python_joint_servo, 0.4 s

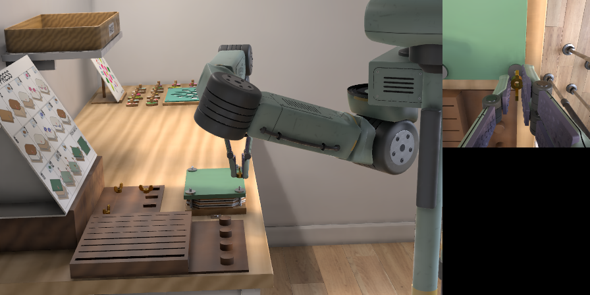R joints -62 108 73 130 65 91 -9, 558 -48 99, 0 0 -100, -88 -47 1, 12. Torso joints 590. Base. Camera -134 1379 587, 44 -86 -27, -89 -45 -3
arm.servo_j([-1.080, 1.879, 1.265, 2.278, 1.135, 1.590, -0.164])
arm.gripper.move(0.012)
torso.move(0.590)
base.move(0.000, 0.000, 0.000)

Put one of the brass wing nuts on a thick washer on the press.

arm.servo_j([-1.076, 1.853, 1.325, 2.306, 1.195, 1.555, -0.163])
arm.gripper.move(0.000)
